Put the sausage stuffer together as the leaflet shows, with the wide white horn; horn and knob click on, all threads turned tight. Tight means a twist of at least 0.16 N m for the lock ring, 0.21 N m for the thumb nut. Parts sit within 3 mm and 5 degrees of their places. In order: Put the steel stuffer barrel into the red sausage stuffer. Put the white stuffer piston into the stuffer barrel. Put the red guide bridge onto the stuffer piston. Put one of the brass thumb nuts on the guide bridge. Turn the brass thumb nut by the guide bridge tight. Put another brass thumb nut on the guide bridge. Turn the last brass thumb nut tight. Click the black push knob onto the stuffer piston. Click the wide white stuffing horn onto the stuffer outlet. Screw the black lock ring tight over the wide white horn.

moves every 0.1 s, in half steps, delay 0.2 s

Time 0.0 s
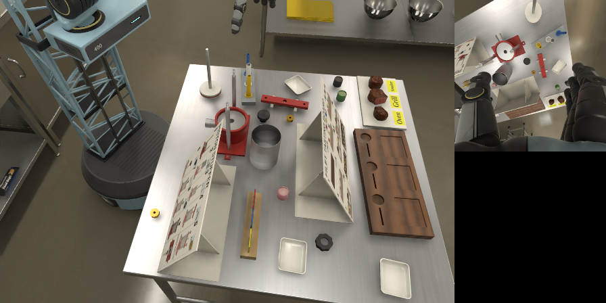C554 R515644493500600500554500584152t500408676i530590678m500590678r470590678e409530508

hold
Ri500503499r500503499
Ri500513494r500513494
Ri500520490r500520490
Ri500528482r500528482
Ri500522485r500522485
Ri500515489r500515489
Ri500507494r500507494
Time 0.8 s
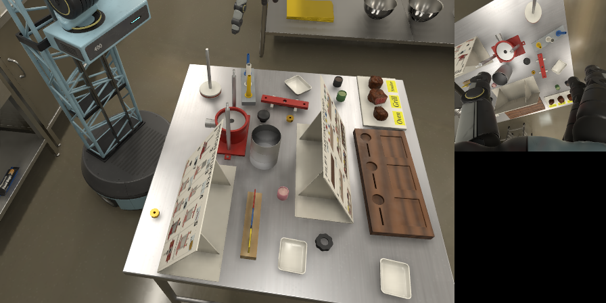C554 R515643493500600500554500584152t500407676i530614666m500590678r470614666e409530508

hold
hold
R503508490t500504500m500497500
R504522474t500507500m500493500
R509540453498504499500t500510500m500490500
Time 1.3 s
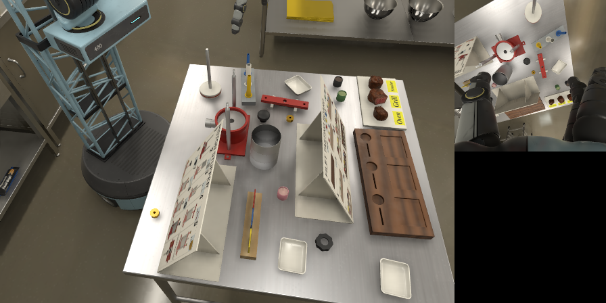C554 R515644493500600500554500584152t500407676i530621660m500590678r470621660e409530508

R514554436498506496500t500511500m500490500
R516562423496508495500t500510499m500491499
R517568418496510492500t500500501i500503497m500496501r500503497
R518568417496510492500t500510503i500501499m500481503r500501499
R515568417494510491500t500497500i500504496m500499500r500504496
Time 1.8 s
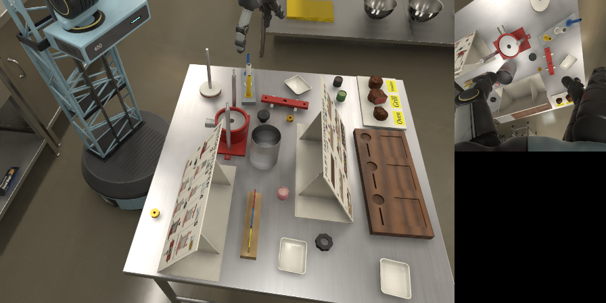C554 R518656478502600498557500582130t500422676i530621660m500575678r470621660e415534502

R515568417493510493500t500502499
R517570418493510493500t500500498m500507498
R518570417493510493500t500505500i500504496m500492500r500504497
R518570417495510494500t500515502i500500499m500474501r500500499
R517568418493510493500t500504500i500505496m500497500r500504496
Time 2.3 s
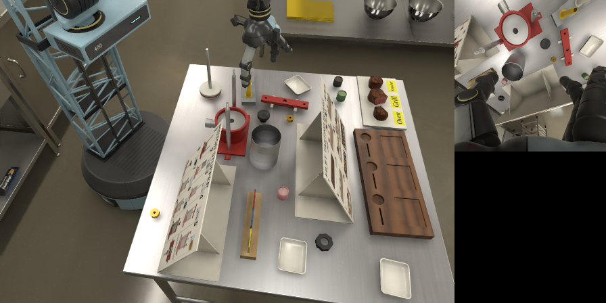C554 R523674457508599493565500576126t500423677i530620661m500573679r470620661e423542492

R518570420493510493500t500497499m500511499
R516574423493510493500t500493498
R515578424493510493500
R511580437495508494500i500503497m500503499
R509580453495506494500
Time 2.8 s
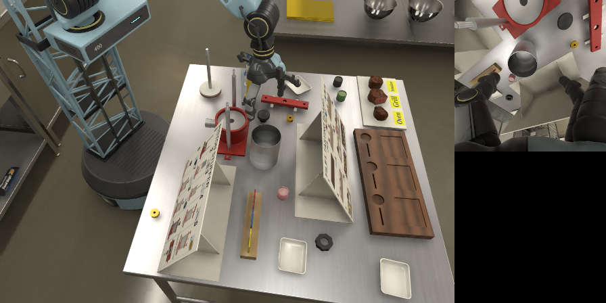C554 R527690438511599489571500571121t500426677i530622659m500570679r470624658e433553482

R506570475
R501552491i500504497
R500528500498500499500
Ri500502498
hold
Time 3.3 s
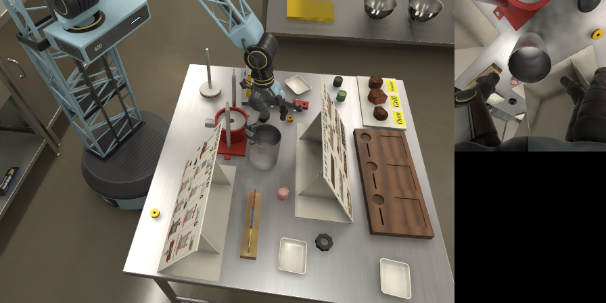C554 R529708428514598485574500568125t500425676i530622659m500573678r470624657e441564476

R500500500
hold
R497512500
R495528504t500501500
R493542503t500504500m500496500
R496548502t500505500m500495500
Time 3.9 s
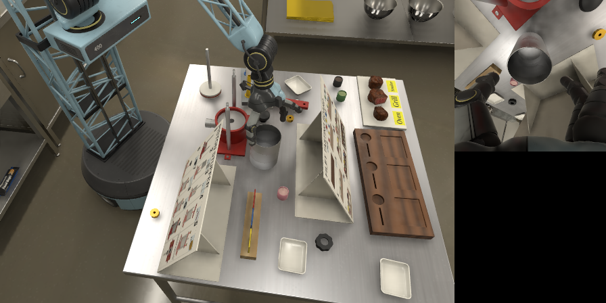C554 R529710428514598485574500567125t500424676i530625657m500573678r470624657e442565476

R497552500m500495500
R499554502t500503500m500495500
R500546500m500495500
R500536500t500502500m500495500
R500520500t500503500m500495500
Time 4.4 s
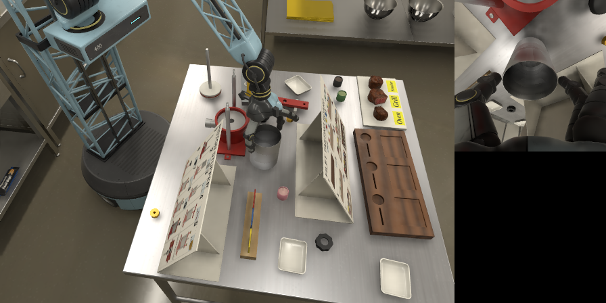C554 R528721428514598485574500567117t500429676i530625657m500569678r470624657e446571474

R499510502t500504500m500495500
R500504500t500504500m500495500
R500502500t500504500m500494500
Rt500504500m500499500
Rt500504500
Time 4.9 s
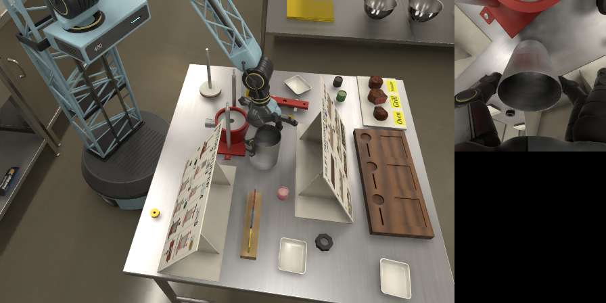C554 R528728428514598485574500567106t500432676i530625657m500561678r470624657e449575473

R498498499t500505501i500499501m500490501
Rt500516500i500494505m500471498r500495504
R500496500t500527499i500493506m500455493r500493506
Rt500530498i500492506m500452491r500492506
R500492500t500531497i500492506m500451490r500492506
R500488500i500492506r500492506
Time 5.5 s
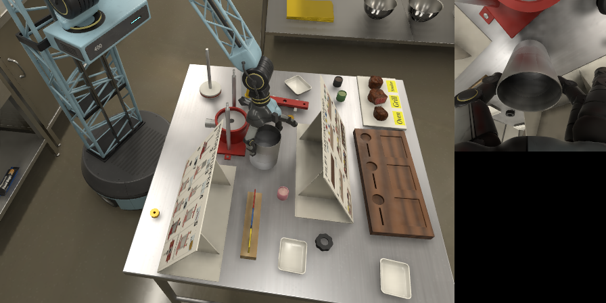C554 R528728428514598485574500567100t500436676i530622660m500559678r470622659e449575473

R500482500i500492505r500492505
R500476500i500492505r500492505
R499472502i500492505r500492505
R499466502i500492505r500492505
R499468502i500492505r500492504
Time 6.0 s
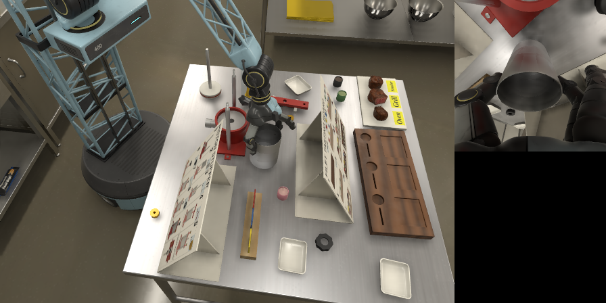C554 R528726428514598485574500567098t500437676i530608669m500558678r470608669e448573473

R498472499i500493503r500491504
R498484499
hold
Ri500497501r500498501
hold
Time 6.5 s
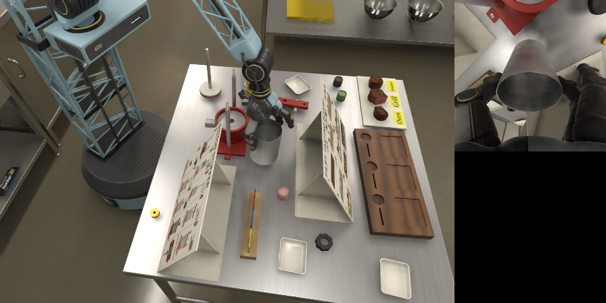C554 R528720428514598485574500568098t500437676i530598675m500558678r470597674e445570474

hold
R499482502500502500500
R499458502
R499426502500506500500
R500402500500512500500
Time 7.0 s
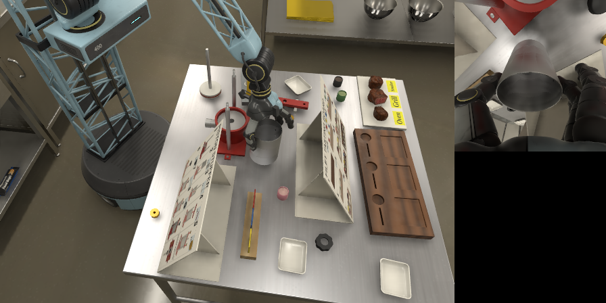C554 R528720428514598485574500567098t500436676i530594676m500558678r470595676e445569475

R500390500500518500500
R500384503500522500500
R495382506499524502500
R492380511499524502500
R484384518500526500500
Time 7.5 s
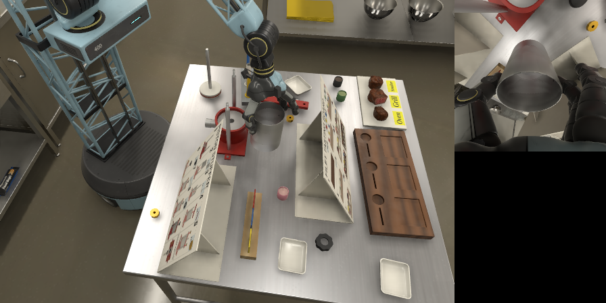C554 R528700428513598484580499560098t500436676i530594676m500558678r470595676e438558481

R477386525500526500500
R465394534502526501500
R457400546502524501500
R445414556500524503500
R436426565499524502500
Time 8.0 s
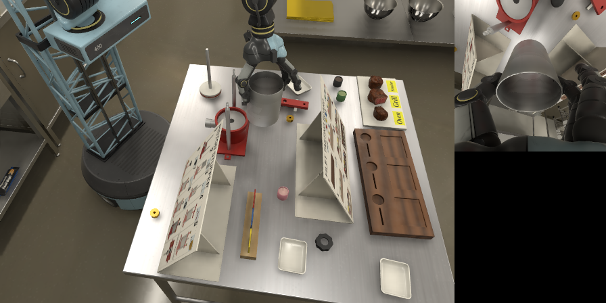C554 R523669433509598481592499538098t500436676i530594676m500558678r470595676e427544493

R430452573499526502500
R426480575502526501500
R433522565502526501500
R449564550502524501500
R468596531500524503500e535514513
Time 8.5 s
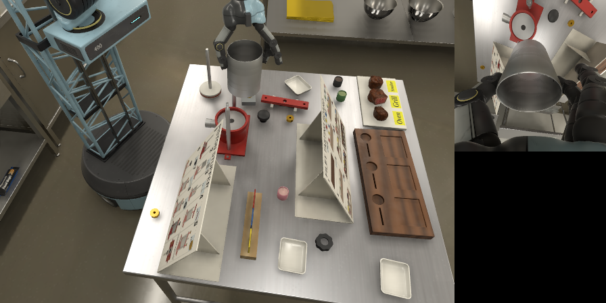C554 R507654450505598480599499517098t500436676i530594676m500558678r470595676e411532507

R483608517500524503500
R491610509502524501500
R496608502500524500500
R500604500500520500500
R502594501500512500500
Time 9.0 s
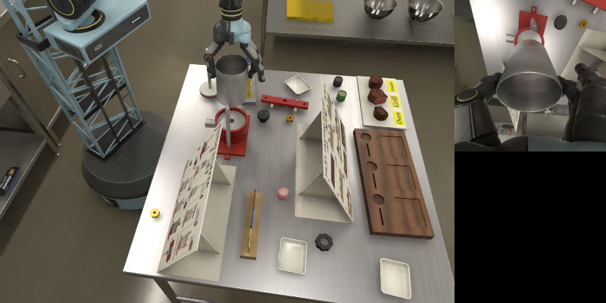C554 R499677458500598480600499495098t500436676i530594676m500558678r470595676e419535510

R499574502
R497550500
R497524500
hold
hold
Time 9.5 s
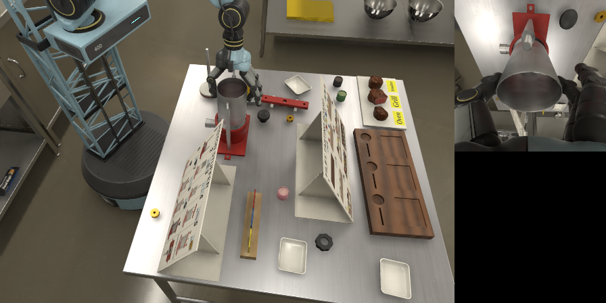C554 R499699458497598480599500485098t500436676i530594676m500558678r470595676e434545507

hold
hold
R499498502
R497502500498500499500
R496506499
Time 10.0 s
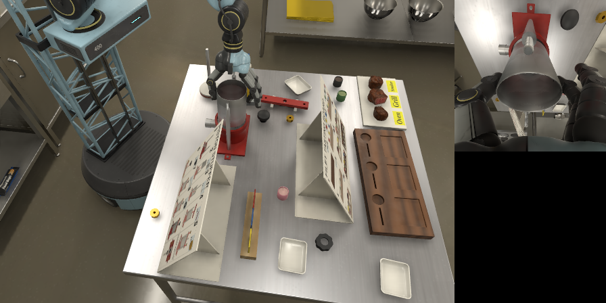C554 R499701458498598480599499485098t500436676i530594676m500558678r470595676e434545507

R496506499498500499500
R497506500
R499506502
R499506502
R500506500
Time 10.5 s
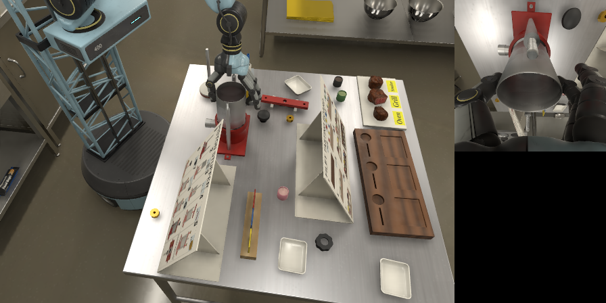C554 R499704457499598479599498485098t500436676i530594676m500558678r470595676e436546507

R500506500
R500506500
R499506502
R499504502
R499502502
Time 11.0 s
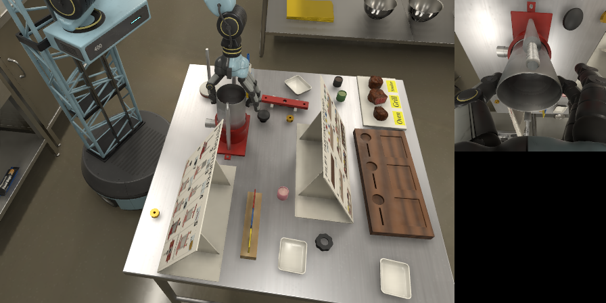C554 R499706458498598479599498485098t500436676i530594676m500558678r470595676e437548507

R500502500
hold
R500496500
hold
hold
hold
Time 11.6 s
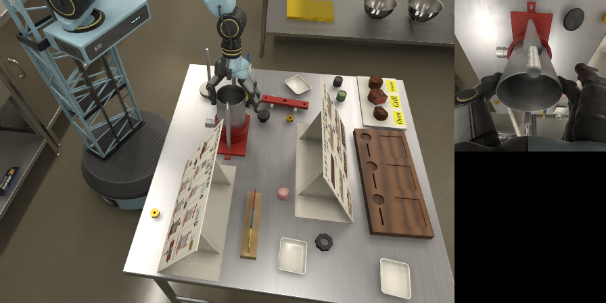C554 R499708458499598479599498485098t500436676i530594676m500558678r470595676e438548507

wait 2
R498496499t500525499m500461494
R498498499t500510500m500485499
Rt500499500m500500501
R500496500m500501500
Rt500499500
R500496500m500500499
Rt500498500i500502499m500502500r500502499
R500492500t500492501i500510495m500508500r500510495
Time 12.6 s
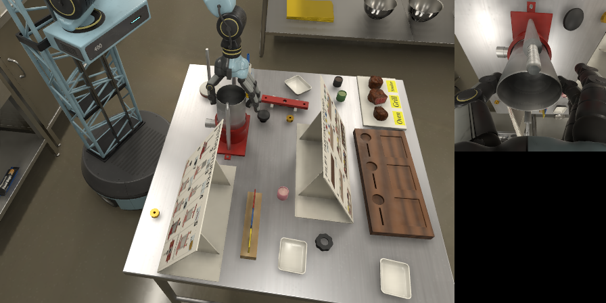C554 R499707458499598479599498485103t500434676i530594676m500561678r470595676e438548507

R498474499t500486500i500517491m500513500r500520489
R500452500t500489500i500517490m500510500
R500434500t500495500i500516490m500505500r500515491
R499426502i500516488m500497500r500514490
R498426503500502500500t500504500m500493500
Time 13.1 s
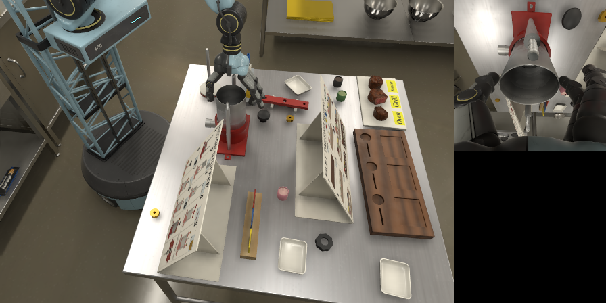C554 R499704457499598479599498485122t500425676i530606670m500570678r470608669e435545508

R497430508500506500500t500508500m500490500
R494438518500510500500t500510499m500489500
R489444532499514502500t500510500m500489500
R483452544499518502500t500508500m500488500
R481462553499520502500t500507500m500488500
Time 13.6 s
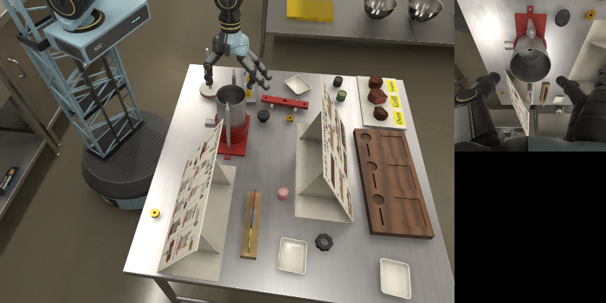C554 R498684459499598479598497482111t500428676i530624657m500563678r470622659e423537511

R480472559499520502500t500508500m500488500
R477482562498520503500t500509500m500488500
R476488564499520504500t500510500m500488500
R475494566500520503500t500510500m500488500
R477498567499520502500t500509500m500488500
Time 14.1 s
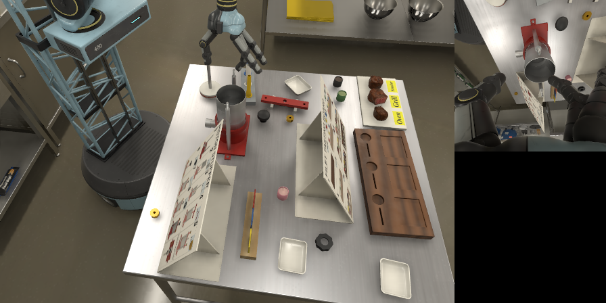C554 R493675473494597478594498465083t500439676i530624657m500546678r470622659e415532520

R477500567499520502500t500509500m500495500
R477502567500520503500t500510500m500495500
R476502564500520503500t500511500m500497500
R474504563500520503500t500512500
R476506564499518502500t500512500
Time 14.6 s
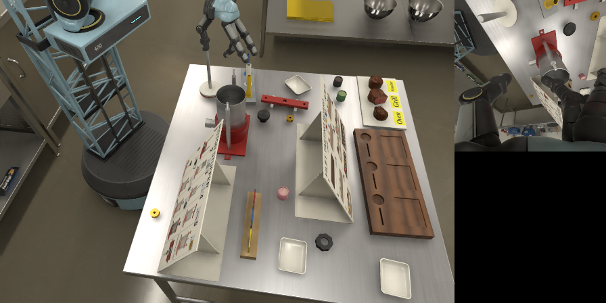C554 R487674490489597479586498449057t500452676i530624657m500532678r470622659e411529527

R478506565499518502500t500503499m500495499
R476508564500520503500t500510497i500495504m500483495r500499501
R476514564500520503500t500503500i500501500m500501500r500502498
R478520561500520503500t500503500i500501500m500501500
R480528555499516502500t500501501m500509503
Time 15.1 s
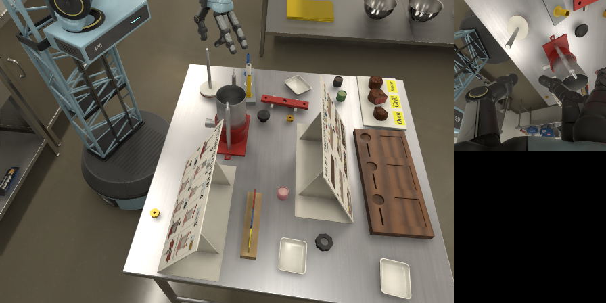C554 R481676505485597480577499437041t500464676i530624657m500528678r470622659e409528533

R484534543500512500500m500505501r500504497
R490538527
R496536512i500501499r500502498
R498530503502500501500i500502498
R498520499
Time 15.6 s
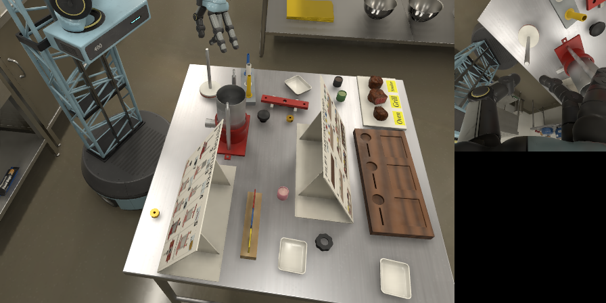C554 R476683519481597482567499426038t500468676i530623659m500529678r470624658e412530537

R498510499
hold
R500500500i500503497
hold
hold
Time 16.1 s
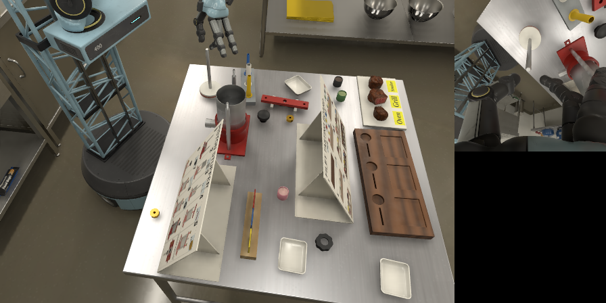C554 R476688520481597482567500426038t500468676i530623659m500530678r470625657e416532538

hold
R496518502
R495540504t500501500i500502498m500499500
R495554504t500505500m500495500
R499554502
R498546499t500505500m500495500
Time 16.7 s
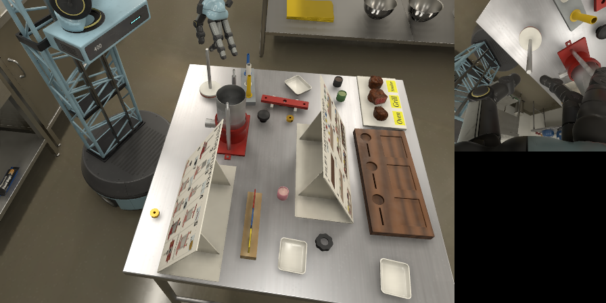C554 R475692520481597482567500426038t500468676i530622659m500530678r470625657e418533539

R500536500t500505500m500495500
R500522500t500505500m500495500
Rt500505500m500495500
R498502499t500505500m500495500
R500502500t500504500m500495500
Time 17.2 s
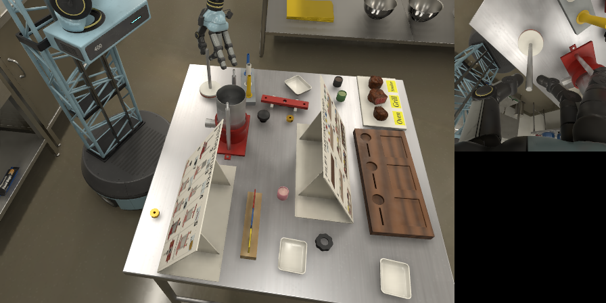C554 R475702520481596482567500426024t500475676i530621660m500522678r470625657e427538540

Rt500504500m500495500
R500498500t500504500m500495500
Rt500499500m500495500
R500496500t500501500m500499500
Rt500510496i500501499m500485493r500497503
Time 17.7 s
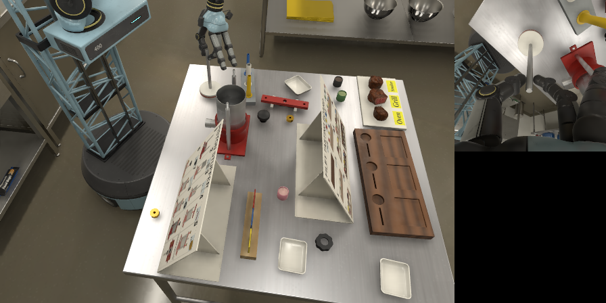C554 R475703520481597482567500426012t500480676i530621660m500515678r470625657e427538540

R500496500t500521491i500498502m500472485r500493506
R498492499t500527487i500494505m500462477r500493506
R498486499t500526487i500492506r500492506
R500480500i500492506m500462477r500492506
R500478500i500493505r500492506
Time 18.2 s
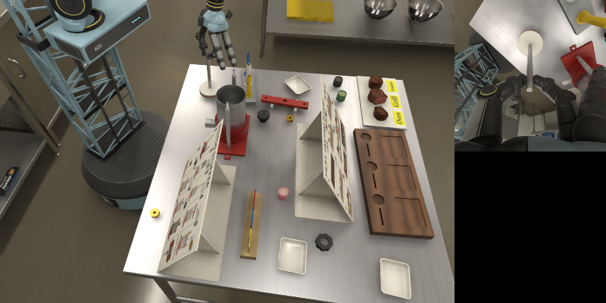C554 R475702520481597482567500426007t500483675i530619662m500513677r470619662e426538540

R500472500i500493504r500492505
R500472500i500494504r500492505
R500476500i500495503r500492505
R500482500i500494503r500492505
R500488500i500496502
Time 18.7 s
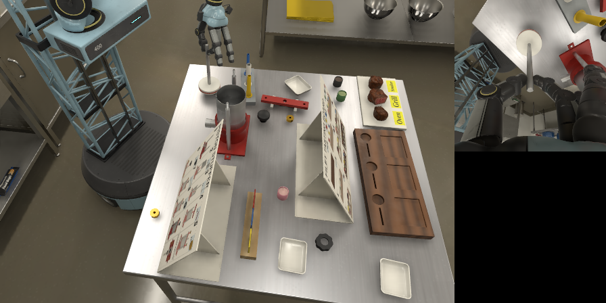C554 R475697520481597482567500426007t500483675i530607670m500513677r470607670e422535539

Ri500496502r500497501
Ri500496502r500499500
hold
R500494500i500496501r500497501
R501472498500502500500
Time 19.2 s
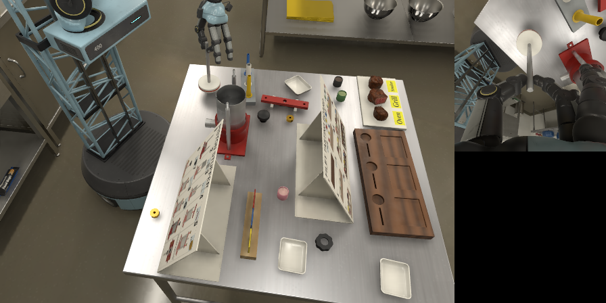C554 R475695520481597482567500426007t500483675i530601674m500513677r470599674e420534539

R501446498500504500500i500497501r500496502
R501418496501508498500
R501400491500514500500
R505390486500518500500
R507390483500520500500
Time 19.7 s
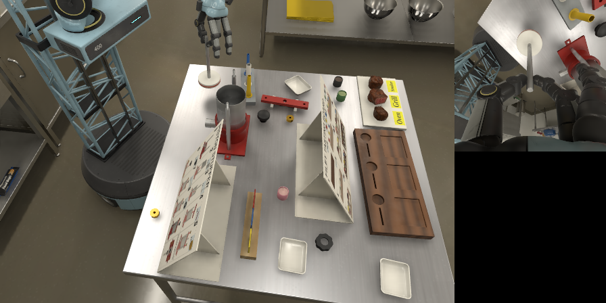C554 R475685520481597483565499424007t500483675i530596676m500513677r470596676e413531537

R509390474500522500500
R512394467499522502500
R516398457499522502500
R519402450499520502500
R522410439500520500500
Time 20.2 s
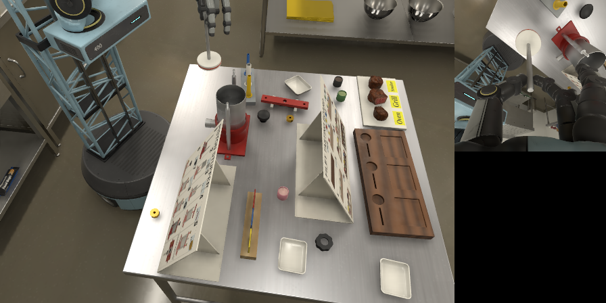C554 R477658515479597487550499414007t500483675i530595676m500513677r470595676e397524533

R526420430500522500500
R531432419499522502500
R535444410499520502500
R536458402497520500500
R535468400498522499500
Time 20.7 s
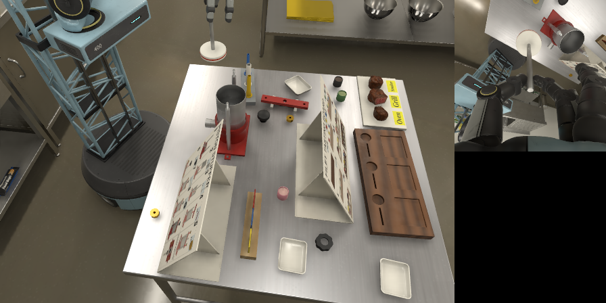C554 R483636499477597490533498406007t500483675i530595676m500513677r470595676e395523529

R536478398498522499500e559522483
R538486396498520499500
R536506398498520499500
R533524406498520499500
R525550427498514499500
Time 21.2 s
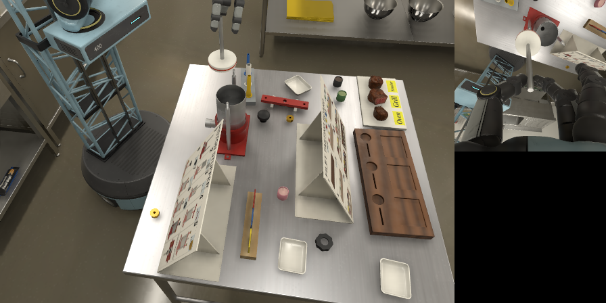C554 R492629473476597494515498401007t500483675i530595676m500513677r470595676e408528524

R517566456498508499500
R506562482
R500544497
R499520502498500499500
hold
